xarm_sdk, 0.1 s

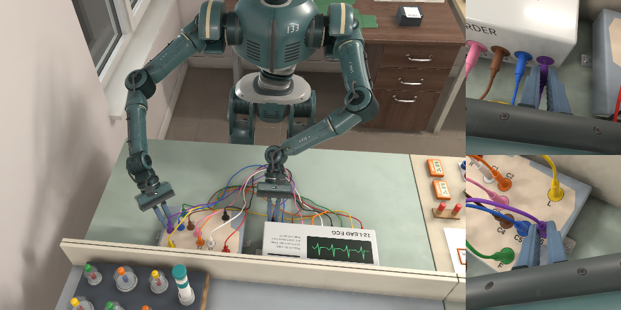R 643 -286 70, 49 43 -76, 66 -75 1, 11. L 583 40 45, 77 2 -64, 1 -100 -2, 11. Base. Camera 1301 48 1145, -66 -12 -74, -13 99 -4
right.set_servo_cartesian([643.2, -286.0, 70.4, 179.6, -40.6, 41.6])
right.set_gripper_position(82)
left.set_servo_cartesian([583.0, 39.9, 44.6, -178.6, -50.0, -0.6])
left.set_gripper_position(82)
base.move(0.0, 0.0, 0.0)

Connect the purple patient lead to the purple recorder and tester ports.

right.set_servo_cartesian([642.5, -285.4, 63.8, 179.9, -39.9, 41.5])
right.set_gripper_position(0)
left.set_servo_cartesian([588.6, 40.3, 44.5, -178.6, -50.8, -0.6])
left.set_gripper_position(0)
base.move(0.1, 0.0, 0.0)
